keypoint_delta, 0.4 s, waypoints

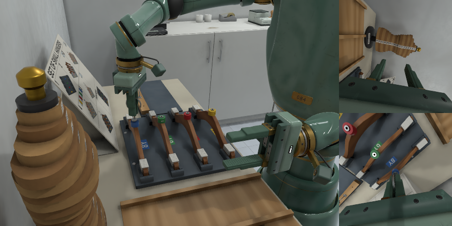R -99 354 651, 0 100 0, -25 0 -97, 3. L 116 298 393, -96 0 -27, 0 -100 0, 52. Base. Camera 487, 0 49 87, 100 0 0

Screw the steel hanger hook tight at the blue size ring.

R501501500511499484488499515 L500500500 B500500500
